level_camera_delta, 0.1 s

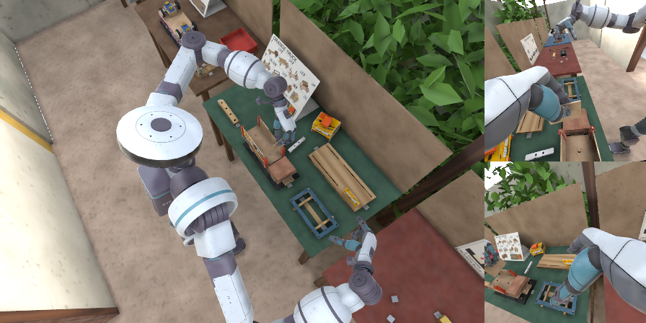R 301 1244 258, -41 65 64, 84 0 54, 79, tips 21 -10 153, 22 125 154, 8 54 93. L 64 1289 684, -23 92 -33, -70 8 71, 0, tips 21 -48 153, 31 -66 155, 5 -68 154. Base. Camera 1574, -8 91 41, 100 9 0

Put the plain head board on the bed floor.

R500500500500500500501i500500500m500500500 L475520496499515502500t502484495i499511496m500505498 B500500500
